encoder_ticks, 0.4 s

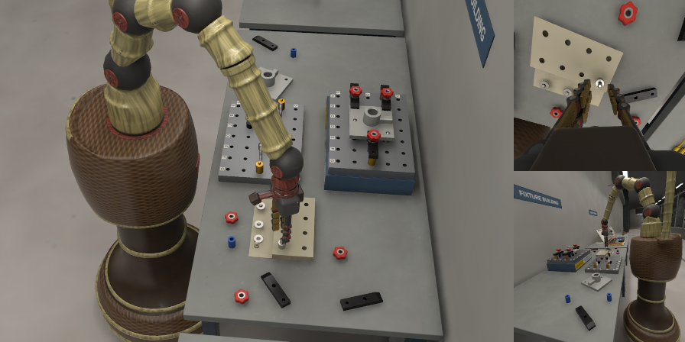R joints 34 21 34 93 0 32 -56, 486 -302 97, 0 1 -100, 38 -93 -1, 35. Torso joints 269. Base. Camera 494 -1280 1427, -5 67 -74, 100 8 0
2432,2286,2436,3100,2053,2417,1407,35,269,0,0,2048

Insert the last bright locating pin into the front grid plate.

2433,2318,2450,3086,2054,2387,1406,35,269,0,0,2048
